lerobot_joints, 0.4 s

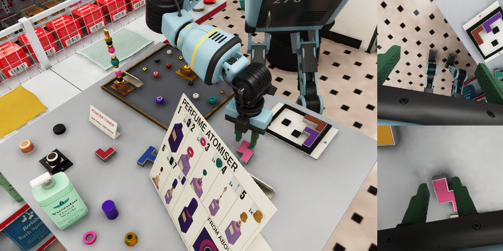R joints 124 36 -105 88 90 -75 83, 572 -209 27, 0 0 -100, 52 86 0, 34. L joints 140 33 -83 99 -74 103 -111, 501 143 282, 1 0 -100, 1 -100 0, 110. Torso joints 301. Base. Camera 1149 -288 710, -68 -9 -73, -5 100 -7
{"right_j1.pos": 123.7, "right_j2.pos": 36.0, "right_j3.pos": -105.3, "right_j4.pos": 88.2, "right_j5.pos": 90.5, "right_j6.pos": -74.8, "right_j7.pos": 83.4, "right_grip.pos": 31, "left_j1.pos": 140.2, "left_j2.pos": 33.2, "left_j3.pos": -83.1, "left_j4.pos": 98.8, "left_j5.pos": -74.0, "left_j6.pos": 103.0, "left_j7.pos": -111.2, "left_grip.pos": 100, "t1.pos": 300.8, "forward.pos": 0.0, "left.pos": 0.0, "turn_left.pos": 0.0}

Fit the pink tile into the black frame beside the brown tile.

{"right_j1.pos": 122.7, "right_j2.pos": 35.8, "right_j3.pos": -105.5, "right_j4.pos": 87.8, "right_j5.pos": 89.7, "right_j6.pos": -73.9, "right_j7.pos": 83.0, "right_grip.pos": 31, "left_j1.pos": 140.2, "left_j2.pos": 33.2, "left_j3.pos": -83.1, "left_j4.pos": 98.8, "left_j5.pos": -74.0, "left_j6.pos": 103.0, "left_j7.pos": -111.2, "left_grip.pos": 100, "t1.pos": 300.7, "forward.pos": 0.1, "left.pos": 0.2, "turn_left.pos": 0.0}
